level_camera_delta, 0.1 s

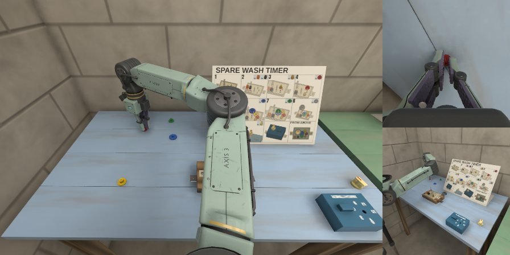R -210 451 535, 0 100 0, -44 0 -90, 7. Base. Camera 477, 0 65 76, 100 0 0

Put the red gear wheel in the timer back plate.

R506481496500502500499 B500500500
